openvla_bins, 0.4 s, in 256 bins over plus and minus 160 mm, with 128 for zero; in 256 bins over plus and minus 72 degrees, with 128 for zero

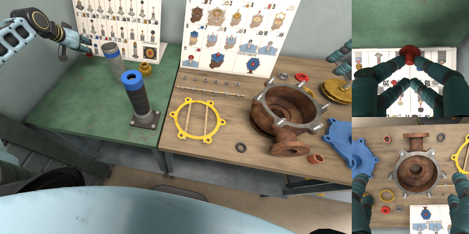R 365 -90 253, 0 53 85, -98 -18 11, 112, tips 19 -66 131, 19 66 131, -19 66 131, -19 -66 131. L -405 -319 649, 16 -12 98, -97 -21 13, 9, tips 18 12 131, 19 -13 131, -19 -7 131, -19 6 131. Base. Camera 1288, 0 -53 -85

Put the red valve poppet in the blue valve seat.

128 128 128 128 128 128 255 128 128 128 128 128 128 128 128 128 128 128 128 176 147 59 128 139 147 0 128 128 128 128 129 127 128 129 128 128 127 128 128 128 128
